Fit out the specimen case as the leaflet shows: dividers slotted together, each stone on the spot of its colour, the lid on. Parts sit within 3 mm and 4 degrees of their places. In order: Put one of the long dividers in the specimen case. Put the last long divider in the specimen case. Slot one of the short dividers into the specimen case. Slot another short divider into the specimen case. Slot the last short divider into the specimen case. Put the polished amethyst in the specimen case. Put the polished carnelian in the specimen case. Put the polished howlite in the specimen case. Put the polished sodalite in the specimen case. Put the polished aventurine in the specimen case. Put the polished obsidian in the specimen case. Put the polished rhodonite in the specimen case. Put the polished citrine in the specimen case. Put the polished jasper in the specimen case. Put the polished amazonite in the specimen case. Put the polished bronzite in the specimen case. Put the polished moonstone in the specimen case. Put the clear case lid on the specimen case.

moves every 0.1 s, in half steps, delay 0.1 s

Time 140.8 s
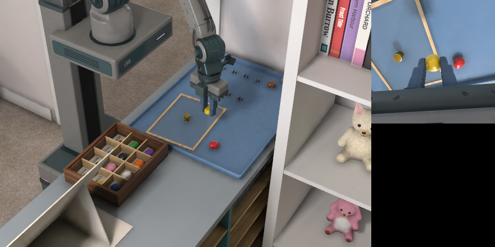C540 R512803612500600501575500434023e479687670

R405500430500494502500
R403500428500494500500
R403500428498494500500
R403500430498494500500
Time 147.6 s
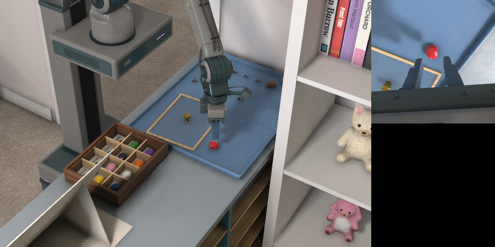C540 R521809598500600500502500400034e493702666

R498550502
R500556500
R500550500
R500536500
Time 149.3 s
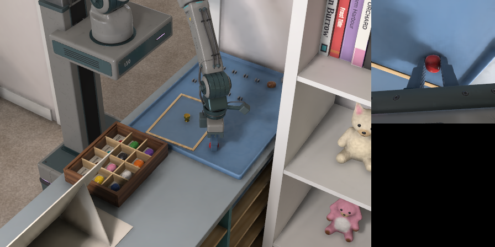C540 R521821598500600500502500400024e495708662

R500478500
R496468501
R482448501500492500500
R463430502500482500500
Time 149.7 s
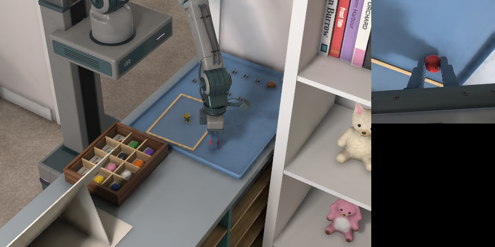C540 R520814598500600500504500400024e493704664

R438434503500472500500
R422452504500464500500
R412472503500462500500
R408482504502462500500
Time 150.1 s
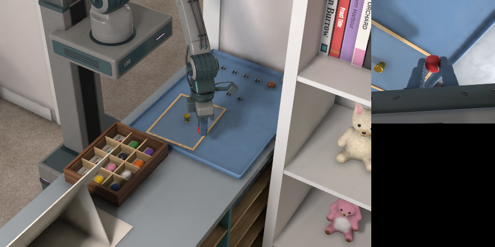C540 R507804598500600500523500403024e483693666

R408492504502462502500
R408496504500460502500
R408498506500460500500
R406498505500462500500
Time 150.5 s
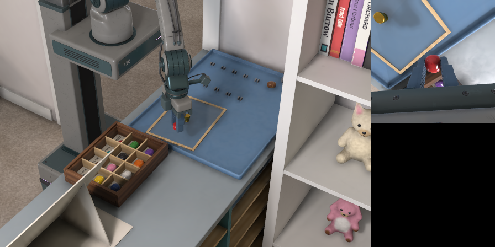C540 R489803599500600500549500413024e471687665

R406500503500462500500
R406502503500462500500
R406502505500462500500
R406504505500462502500
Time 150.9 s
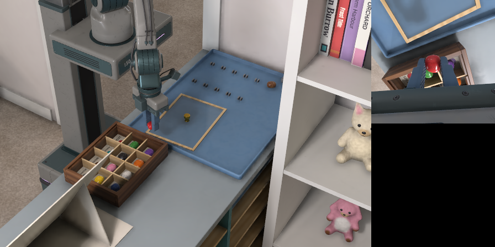C540 R469803600500600500570500429024e460683663

R410506504500468502500
R418510504502474502500
R439514501502484500500
R465516504
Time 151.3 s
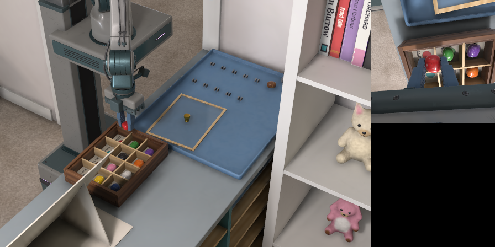C540 R451805601500600501584501447024e451682661

R485512503
R496504501
hold
hold
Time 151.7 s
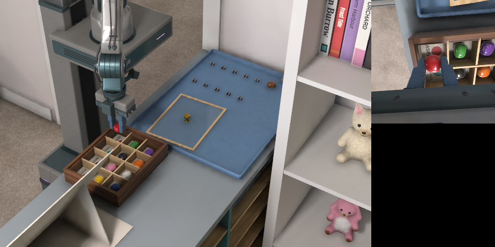C540 R449806601500600501585501447024e450683660

R500510500498500500500
R500522500
R500534500e493516481
R500538500
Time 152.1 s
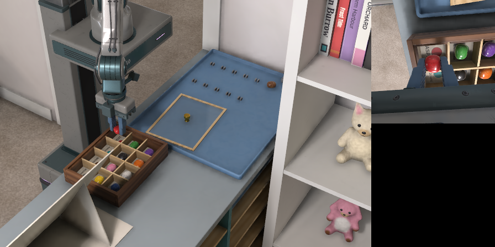C540 R449810601500600500585500447024e450684658

R500540500
R500536500
R500528500
R500518500
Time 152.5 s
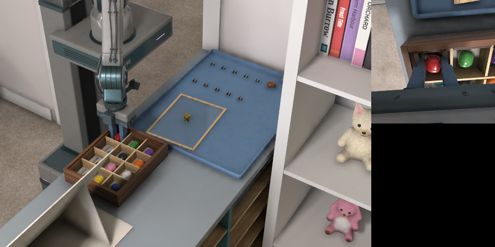C540 R449818601500600500585500447024e449688654

hold
hold
hold
R500502500500500500510
R500502500500500500503
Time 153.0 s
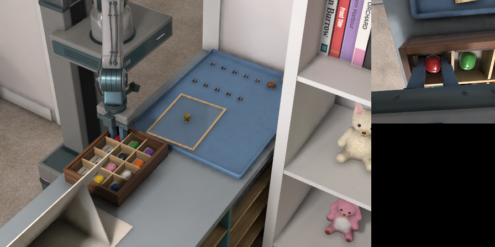C540 R449818601500600500585500447033e450689653

hold
hold
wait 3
R500490500
R500474500
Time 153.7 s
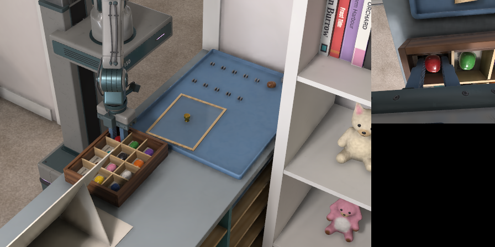C540 R449818601500600500585500447027e450689654

R500452500
R506438503500500500505
R534438514
R566450530500502500500
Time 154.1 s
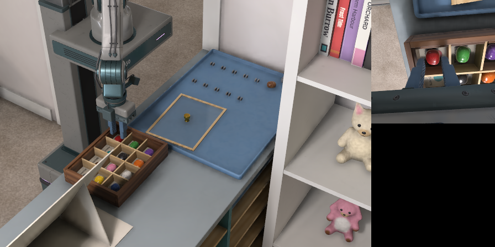C540 R451807602500600500585500447032e450683661

R594468541500502498500
R604482545502504498500
R608492546502504498500
R609496548502504498500
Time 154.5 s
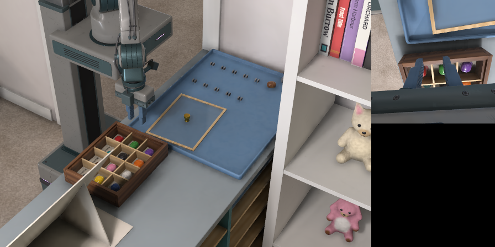C540 R471802611500600501583500445032e459679669

R609498550503504496500
R607500548503504496500
R607500548503504496500
R609500548503504496500
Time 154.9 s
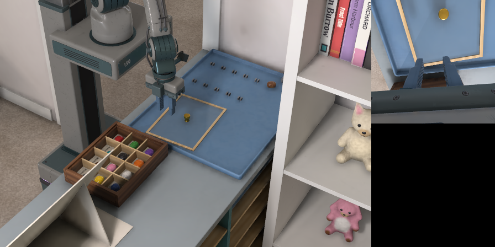C540 R490802620502600502582499443032e468679674

R609500548504504499500
R607500548504504499500
R610500546502504498500
R607500548503504496500
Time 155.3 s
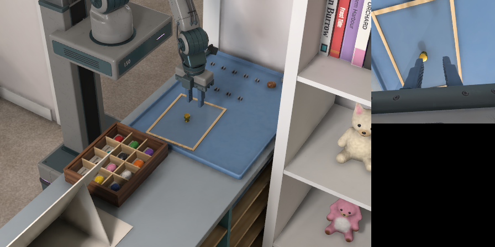C540 R515802630503600504580500440032e478681679

R607500548503504496500
R607500548503504496500e542518516
R609500548502504498500e544522514
R609500548502504498500e548526517
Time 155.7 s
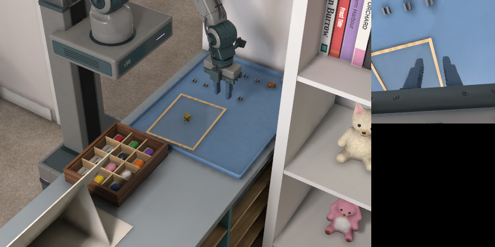C540 R534802639505600506578500438032e487685682

R609500548503504496500
R607500548503504496500
R607500548503504496500
R607500548502504498500
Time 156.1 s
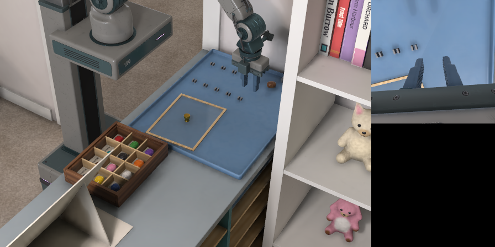C540 R559802650506600507576500435032e497692686

R607504548502504498500
R605506547502504498500
R598512544503502496500
R585516538
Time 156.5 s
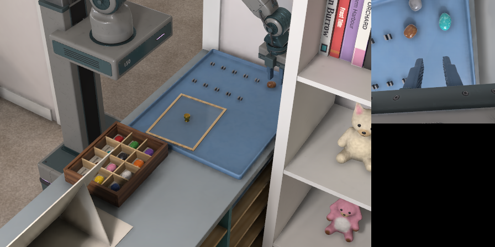C540 R578803658507599509575501434032e508702690

R559522525
R532522512
R513512504
hold
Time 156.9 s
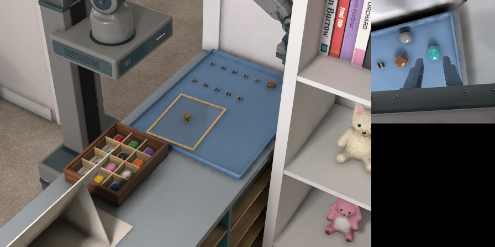C540 R589807663508599509575500434032e514709692

R500500500
hold
hold
hold
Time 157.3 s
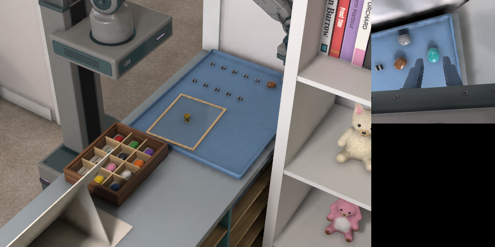C540 R589807663508599509575500434032e514709692

R498516500500510500500
R498534498500520500500
R498550498500524500500
R501554496500520500500
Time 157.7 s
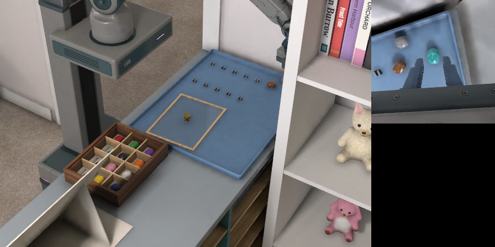C540 R589813663509599508567500426032e515711692

R500548498
R500538500500504500500
R500520502
hold
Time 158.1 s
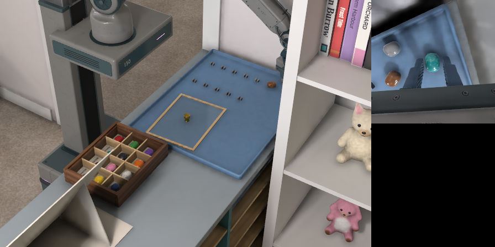C540 R589821663509599508563500423032e517715691

R500500500
R500500500500500500488
hold
hold
R500500500500500500494
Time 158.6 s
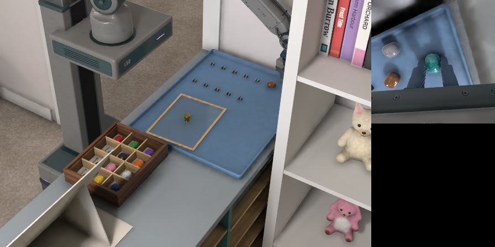C540 R589821663509599508563500423024e517716692

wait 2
R500494500500500500507
R500488500
R498478500
R496468499
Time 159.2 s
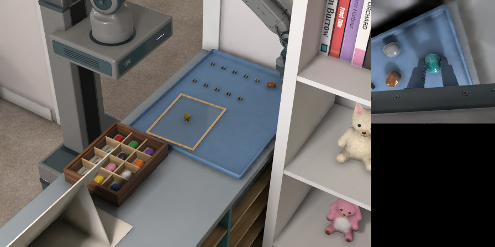C540 R589819663509599508563500423024e517714692

R479444490500498500500
R459426478
R429430463500496500500
R409450453500494500500
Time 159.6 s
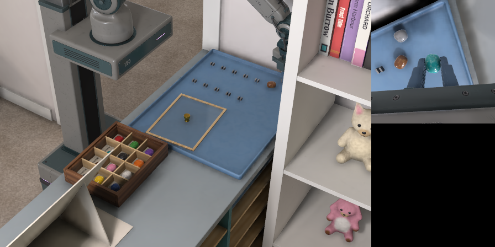C540 R581806659510599507564499423024e510703691

R395472449500494502500
R392484446500494502500
R392494446500492502500
R392498446500492500500
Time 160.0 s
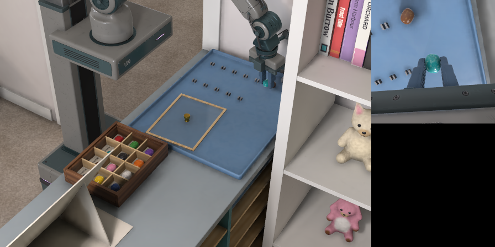C540 R560802648509599508568499427024e498692686

R391500448500492500500
R392500446500494500500
R392500446500494502500
R392500446500492502500e445480466
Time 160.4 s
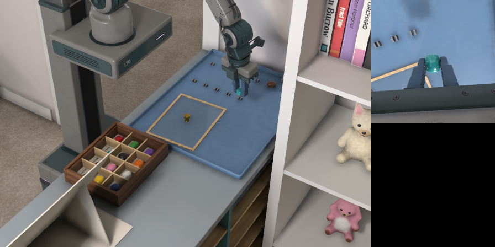C540 R535802636509599508572499431024e487686680

R392500446500492502500
R392500446500492500500
R392500446500492500500
R392500446500494500500
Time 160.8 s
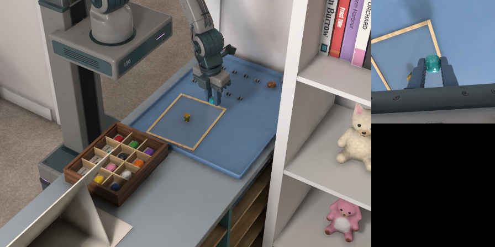C540 R516803626508599509576499435024e476683673

R392498446500494502500
R392500446500492502500
R392500446500492502500
R392500446500494500500
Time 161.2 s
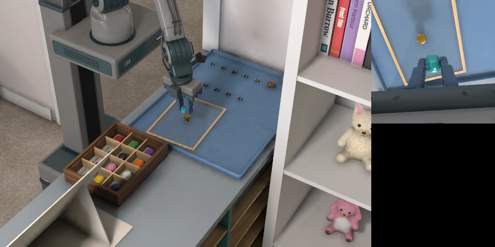C540 R494803615507599509579500438024e466682668

R393500448500494500500
R391500448500492500500
R392500446500492502500
R392500446500494502500
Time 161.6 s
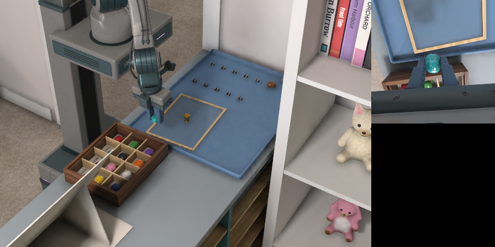C540 R469803603507599510582500443024e456683661

R392502446500494500500
R393506448500494500500
R399510451500494500500
R412512456
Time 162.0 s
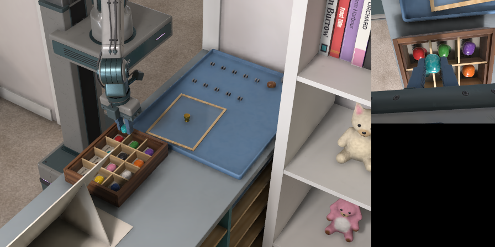C540 R448804593507599510584500446024e447688654

R439516469
R465518481
R487512494
hold
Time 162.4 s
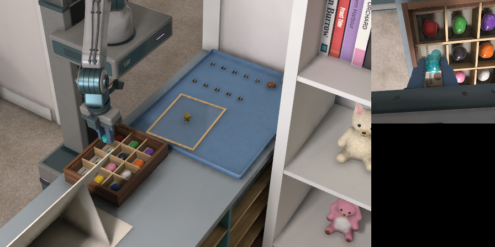C540 R441807589507599510584500446024e443691650

hold
R500498500
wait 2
R500510500
R500520500
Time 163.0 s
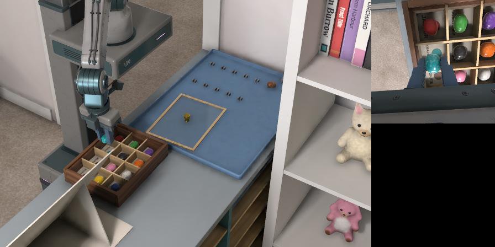C540 R441807589506599510584500446024e443691650

R502534500
R500538500
R500540502
R500536500
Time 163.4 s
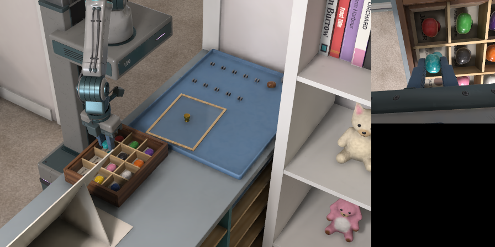C540 R441815589507599510585500447024e443695646

R500526500
R500514500
R500504500
hold
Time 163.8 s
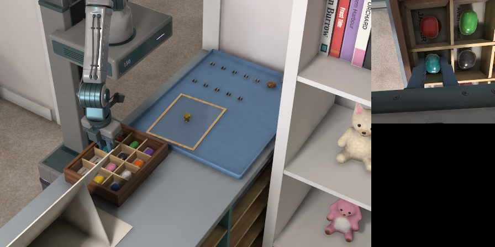C540 R441818589506599510585500447024e443697645

hold
R500502500500500500510
R500502500500500500504
hold
hold
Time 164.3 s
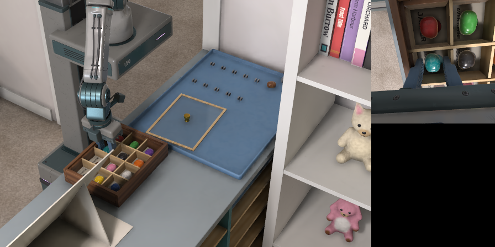C540 R442818589506599510585500447028e443697645

R500502502
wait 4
R500490502
R500476502
R500452500e492474521
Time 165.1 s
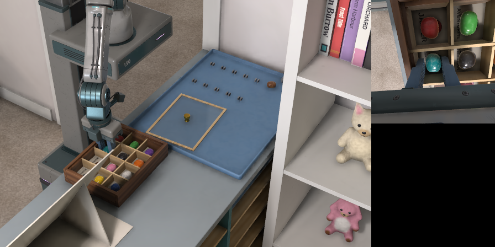C540 R441816590506599510585500447028e443696646

R506438503500500500505
R531438520500502500500
R564450540500506500500
R589468557500510502500
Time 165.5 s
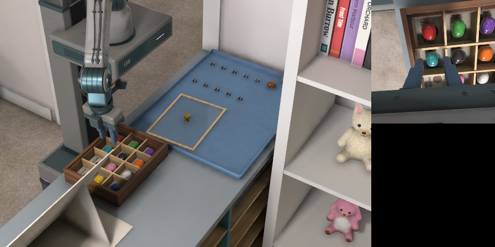C540 R447804593506599510583500445033e445688653

R597482562500516502500
R600494563502520502500
R600498563502522502500
R600498563500522502500
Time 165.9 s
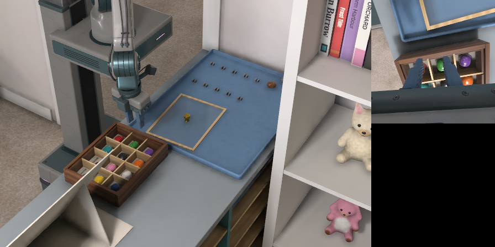C540 R467802606506599509576502435033e456682663

R600498565500524502500
R602498565500524502500
R602502563500522502500
R600500565500522502500
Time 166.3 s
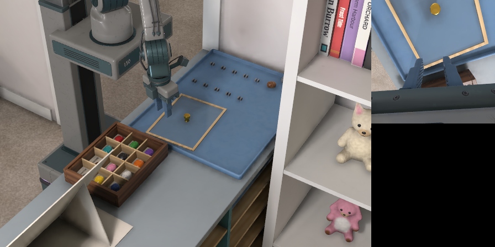C540 R488802619505600507564502423033e466679672

R600500565500522502500
R602500565500522502500
R602500563497522504500
R600500563497522504500
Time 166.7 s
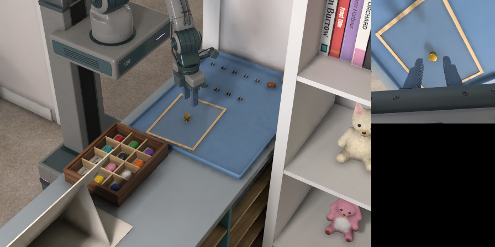C540 R511802634503600505549503413033e476679681

R600500565498522502500e544508540
R600500565500524502500
R600498563500524502500
R600500565498522502500
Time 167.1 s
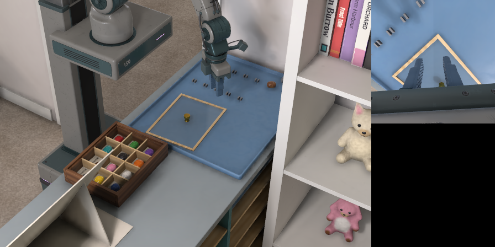C540 R529802645502600504536503407033e486681690

R600500565498522502500
R600500563498522502500
R600502563498522502500
R600504565498522502500
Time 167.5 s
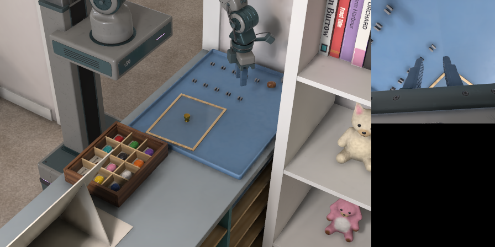C540 R552802660501600501519501402033e497686700

R598506564498520502500
R591512559498516502500
R580518551500510500500
R555520534500504500500
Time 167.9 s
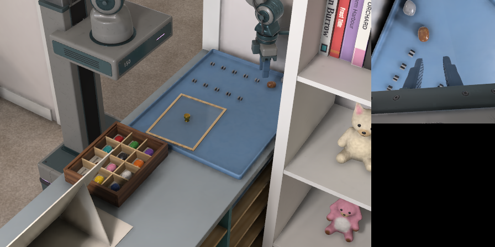C540 R568804670500600500509500400033e507695708

R531520518
R513514506
hold
hold
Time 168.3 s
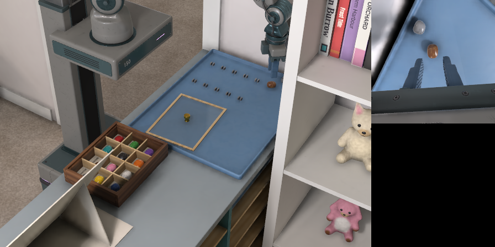C540 R572807673500600500509500400033e510698709

hold
hold
R500516500
R500534500
R500552500
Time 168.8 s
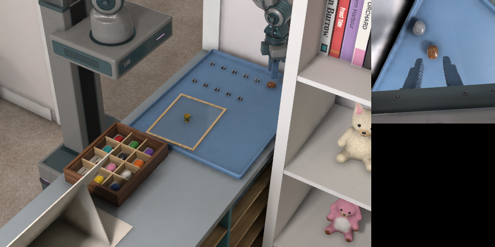C540 R572812673500600500509500400033e511700708

R500556500
R498548502
R498536500
R500518500
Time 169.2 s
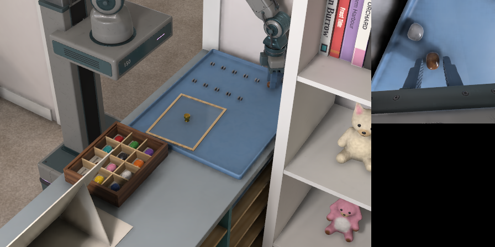C540 R572820673500600500509500400033e515705707

hold
hold
R500498500500500500486
R500500500
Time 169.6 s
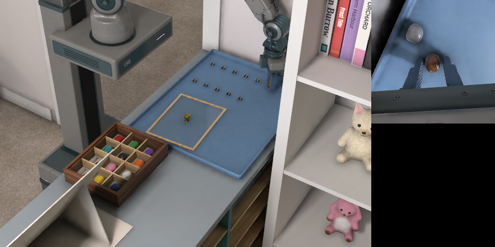C540 R572821673500600500509500400022e515705707

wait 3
R500500500500500500496
hold
hold
R500494500500500500507
R500488500
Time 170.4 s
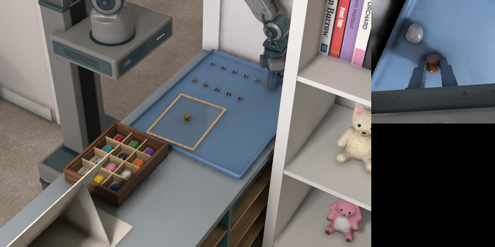C540 R572821673500600500509500400022e515705707

R498478500
R496470497
R482446489500498500500
R464428475500496500500
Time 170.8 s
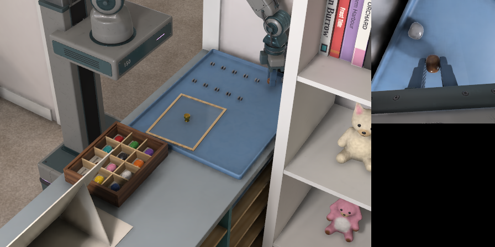C540 R571814672500600500510500400022e512701708

R438432458500492500500
R420452445500486500500e445444466
R410472437500482500500
R406482434500482500500
